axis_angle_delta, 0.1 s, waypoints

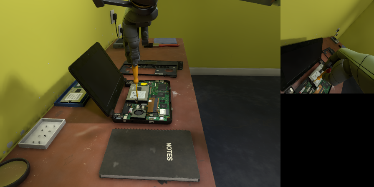R 266 477 164, 3 1 -100, 96 27 3, 6, tips 20 43 149, 31 68 150, 8 69 150, -13 50 72. Camera -289 379 359, 86 13 -49, 13 -99 -4

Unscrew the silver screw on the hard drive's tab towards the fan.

position: 0.1 -0.1 0.0; rotation: -0.34 -0.05 -0.94 0.5; gripper: 0.0; thumb: 0.0 0.2 -0.1; index: -0.1 -0.2 -0.1; middle: 0.0 -0.3 -0.1; ring: 0.0 -0.1 0.2
